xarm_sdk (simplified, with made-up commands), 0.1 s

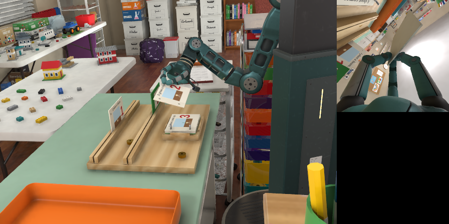R 81 446 945, -78 62 -3, -19 -19 96, 0, tips 0 -11 153, 6 3 151, -6 4 152. Base. Camera -1093 686 1340, 90 -18 -39, -23 -97 -8
arm.set_servo_cartesian([81.0, 445.5, 945.5, 92.0, 15.8, -127.9])
arm.set_gripper_position(0)
arm.move_thumb(0.0, -11.1, 152.5)
arm.move_index(5.7, 3.3, 151.3)
arm.move_middle(-6.3, 3.6, 152.3)
base.move(0.0, 0.0, 0.0)

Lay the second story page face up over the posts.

arm.set_servo_cartesian([78.2, 433.2, 920.1, 93.0, 7.1, -129.7])
arm.move_thumb(0.0, 3.0, 145.0)
arm.move_index(-9.4, -5.2, 141.1)
arm.move_middle(10.8, -4.9, 141.1)
base.move(0.1, 0.0, 0.0)
